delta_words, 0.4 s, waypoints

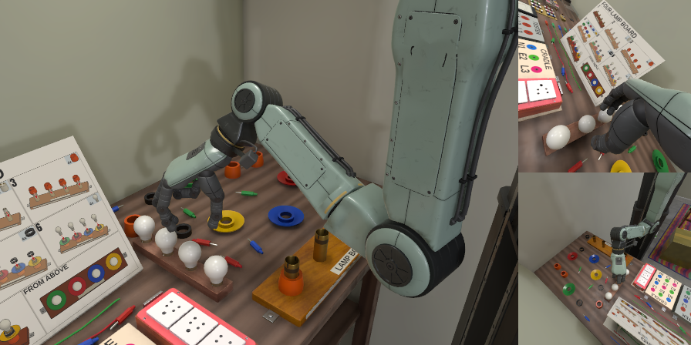R -124 472 664, 0 100 0, -100 0 1, 58, tips 19 17 149, 31 94 150, 8 95 150, -13 48 80. Base. Camera 1447, 0 48 88, 100 -1 0

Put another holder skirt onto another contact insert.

R left 120 up 6 away 98 cw 6 close 1t500500500i500500500m500500500r500500499 B500500500
